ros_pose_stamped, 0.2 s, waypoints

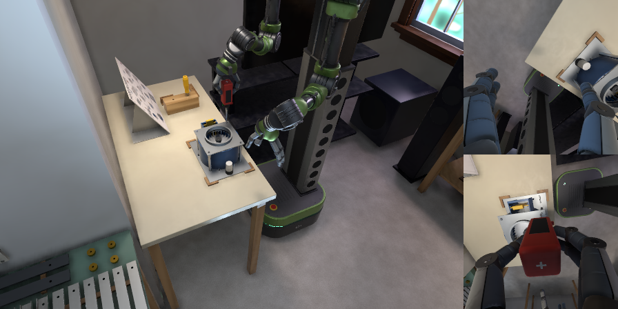R 406 -12 1107, 2 1 -100, -100 4 -2, 35, tips 0 -26 144, 12 26 146, -12 26 146. L 401 342 1040, 0 0 -100, 50 -86 1, 126, tips 0 75 146, 12 -74 146, -12 -74 147. Base. Camera 857 1047 1867, -29 -64 -71, -91 41 1
right_pose: {position: {x: 0.4059, y: -0.0115, z: 1.1074}, orientation: {x: -0.692, y: 0.721, z: -0.002, w: 0.009}}
right_gripper: {position: 0.0354}
right_thumb: {thumb_x: 0.0000, thumb_y: -0.0262, thumb_z: 0.1444}
right_index: {index_x: 0.0115, index_y: 0.0261, index_z: 0.1460}
right_middle: {middle_x: -0.0115, middle_y: 0.0264, middle_z: 0.1459}
left_pose: {position: {x: 0.4014, y: 0.3420, z: 1.0398}, orientation: {x: 0.965, y: 0.261, z: 0.001, w: 0.003}}
left_gripper: {position: 0.1261}
left_thumb: {thumb_x: 0.0000, thumb_y: 0.0748, thumb_z: 0.1455}
left_index: {index_x: 0.0115, index_y: -0.0743, index_z: 0.1463}
left_middle: {middle_x: -0.0115, middle_y: -0.0740, middle_z: 0.1467}
base: {forward: 0.0000, left: 0.0000, turn_left: 0.000}

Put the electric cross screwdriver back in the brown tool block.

right_pose: {position: {x: 0.4061, y: -0.0114, z: 1.1176}, orientation: {x: -0.692, y: 0.721, z: -0.002, w: 0.009}}
right_gripper: {position: 0.0203}
right_thumb: {thumb_x: 0.0000, thumb_y: 0.0066, thumb_z: 0.1303}
right_index: {index_x: 0.0115, index_y: -0.0018, index_z: 0.1356}
right_middle: {middle_x: -0.0115, middle_y: -0.0003, middle_z: 0.1363}
left_pose: {position: {x: 0.4016, y: 0.3420, z: 1.0395}, orientation: {x: 0.965, y: 0.261, z: 0.001, w: 0.003}}
left_gripper: {position: 0.1255}
left_index: {index_x: 0.0115, index_y: -0.0743, index_z: 0.1464}
left_middle: {middle_x: -0.0115, middle_y: -0.0739, middle_z: 0.1468}
base: {forward: 0.0001, left: 0.0000, turn_left: 0.000}
